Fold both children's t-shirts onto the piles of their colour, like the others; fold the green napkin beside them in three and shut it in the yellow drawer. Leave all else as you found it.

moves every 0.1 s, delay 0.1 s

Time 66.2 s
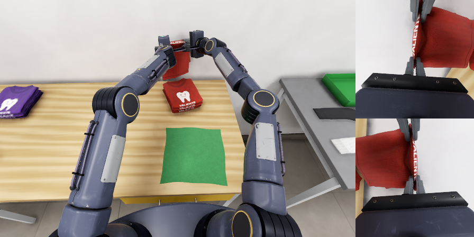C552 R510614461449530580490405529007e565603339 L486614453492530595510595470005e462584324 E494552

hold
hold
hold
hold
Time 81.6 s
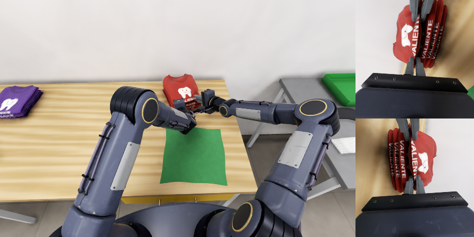C552 R524668415444543571482410540007e598598323 L501668405486543589518590459006e475580319 E494552

hold
hold
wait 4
R499498499500500500514 L499498499500500500514
R499497499 L499497499
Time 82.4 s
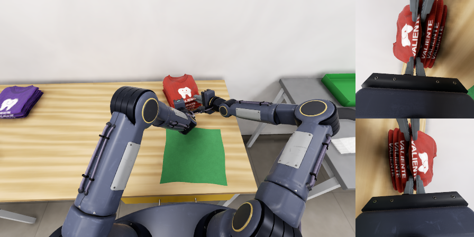C552 R524668415444543571482410541007e598598323 L501668405486543589518590459006e475580319 E494552

R499496499 L499496499
R499495499
L500500497
R499498498 L500499498
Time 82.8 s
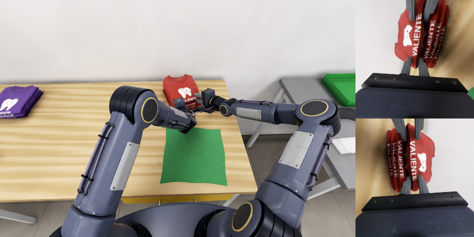C552 R524666415444543571482410541021e598597323 L501667405486543589518590460019e475579319 E494552

hold
hold
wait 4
R502496495 L500497494
R505494490 L501494488
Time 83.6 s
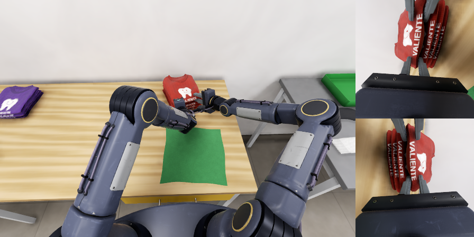C552 R524666415444543571482410541021e599597322 L501666405486543589518590459019e475578318 E494552

R510490485 L502490481
R513488481 L502487477
R514487481497503500500 L498487478498499499500
R511488483494506499500 L493488482495498498500
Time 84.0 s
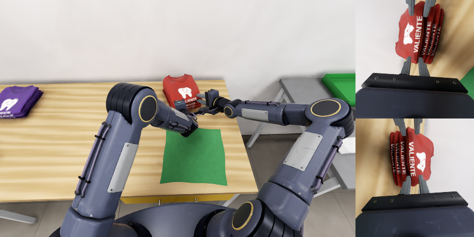C552 R529662408445544571482411541021e602589317 L502662397486544589518589459020e474572315 E494552

R509488485492508499500 L487488486493498496500
R509489486491510498500 L484489488491497496500
R510488487490512498500 L483488489491497496500
R510487487490512498500 L482488489491497496500
